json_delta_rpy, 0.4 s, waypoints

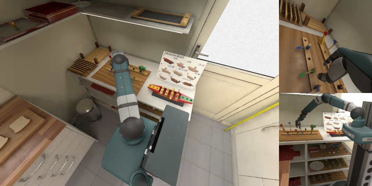R 532 -581 928, 0 0 -100, 61 -79 -1, 18, tips 15 24 124, 15 69 125, 6 44 74. Base. Head -65 55. Camera -29 107 1671, 24 -52 -82, -91 -42 0

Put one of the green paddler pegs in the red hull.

{"arm": {"position": {"x": 8.8, "y": 2.7, "z": -16.1}, "rotation": {"roll": -0.2, "pitch": -0.2, "yaw": 0.5}, "grip": 0.18, "thumb": {"thumb_x": 0.2, "thumb_y": -0.1, "thumb_z": 0.0}, "index": {"index_x": -0.1, "index_y": 0.2, "index_z": 0.0}, "middle": {"middle_x": -0.3, "middle_y": -0.5, "middle_z": -0.8}}, "base": {"forward": 0.1, "left": 0.0, "turn_left": 0.0}}
